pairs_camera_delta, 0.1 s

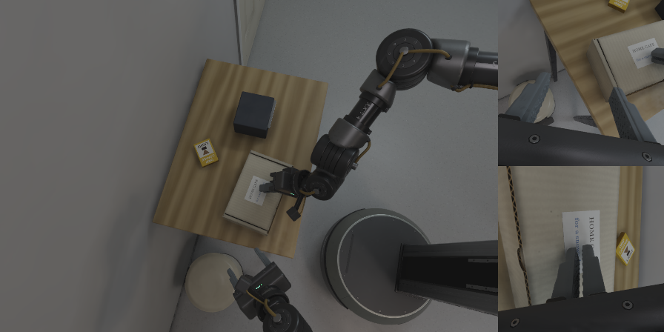R 47 65 873, -65 15 75, -75 -26 -60, 6. L -8 234 720, -38 -30 88, 80 -58 15, 70. Base. Camera 953, -2 -28 -96

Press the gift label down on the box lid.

R: position x=-5 y=+11 z=-7 rotation rx=-0.1 ry=+0.2 rz=+0.0 grip=+2 | L: position x=-1 y=+0 z=+1 rotation rx=+0.0 ry=+0.0 rz=+0.0 | base forward=+0 left=+0 turn_left=+0.0
